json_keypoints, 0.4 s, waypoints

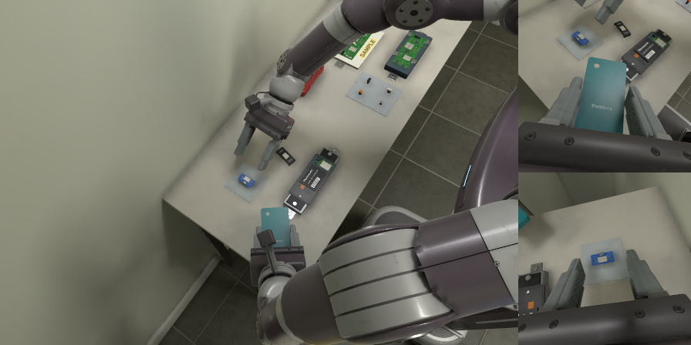R 542 153 67, 7 76 -64, 100 -10 0, 56. L 396 286 98, 43 -63 -64, -83 -56 -1, 57. Base. Camera 282 444 836, 27 -32 -91, -85 -53 -6
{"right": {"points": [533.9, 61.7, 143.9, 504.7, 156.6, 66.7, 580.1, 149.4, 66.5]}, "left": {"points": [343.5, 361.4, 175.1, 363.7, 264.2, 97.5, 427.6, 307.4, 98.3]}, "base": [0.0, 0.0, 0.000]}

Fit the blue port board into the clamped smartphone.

{"right": {"points": [533.3, 96.1, 128.8, 500.9, 190.5, 52.1, 576.5, 186.0, 52.0]}, "left": {"points": [343.5, 361.4, 175.0, 367.9, 266.9, 97.5, 423.5, 304.5, 98.2]}, "base": [-0.2, 0.1, 0.000]}
